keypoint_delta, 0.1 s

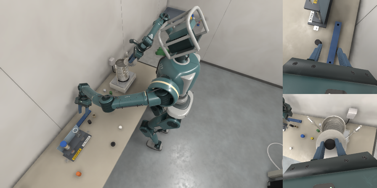R -53 784 900, -57 82 0, 1 1 100, 33. L -395 1006 541, -12 85 -51, -90 12 41, 50. Base. Camera 1085, 3 81 59, 100 -4 0

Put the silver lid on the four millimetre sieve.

R496508491500500531499500465 L501499500 B500500500
